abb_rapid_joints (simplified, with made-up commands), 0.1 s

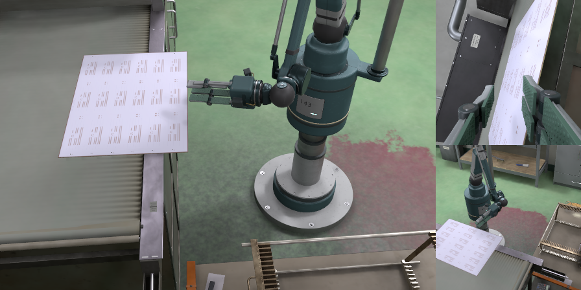R joints -4 23 156 -83 78 -17, 662 -256 1129, 27 -96 -11, -29 3 -96, 44. Torso joints 168. Camera 1762 486 2192, -60 -36 -71, -50 86 -1
MoveAbsJ [-3.5,22.7,156.0,-83.5,77.9,-17.3], v10, fine, tool0;
g_MoveTo 44.4;
Set_torso [168.3];

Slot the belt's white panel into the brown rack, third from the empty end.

MoveAbsJ [-5.2,29.4,160.0,-87.1,83.5,-7.5], v300, fine, tool0;
